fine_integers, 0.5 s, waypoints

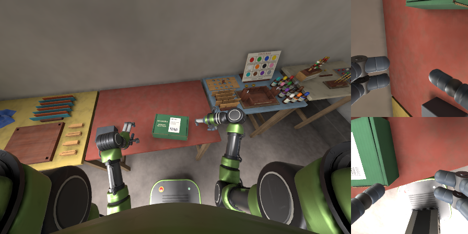R 463 -181 175, 18 21 -96, -18 -95 -24, 59, tips 0 -39 137, 12 38 138, -12 37 139. L 443 247 189, 82 -14 -56, -56 7 -83, 44, tips 0 31 130, 12 -30 131, -12 -30 131. Base. Camera 100 -1 881, 52 -1 -85, -2 -100 0
46345,-18110,17541,-28883,2884,-2393,5933,0,-3890,13726,1151,3769,13793,-1151,3738,13853,44327,24696,18886,-15384,17706,-9605,4414,0,3123,12964,1151,-3009,13067,-1151,-2993,13088,0,0,0

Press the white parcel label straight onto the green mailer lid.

done
